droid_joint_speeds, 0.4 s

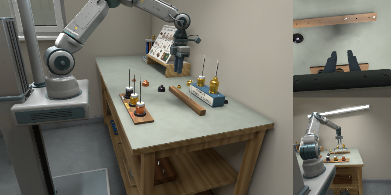R joints -21 38 -44 87 28 67 -32, 608 -78 192, -1 1 -100, 6 -100 -1, 26. Torso joints 551. Base. Camera 215 -931 432, 25 89 -39, 97 -26 2

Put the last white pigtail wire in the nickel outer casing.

[0.28, 0.46, 0.11, -0.68, 0.16, 0.20, 0.07, 0.77, 0.001, 0.000, 0.000, 0.000]
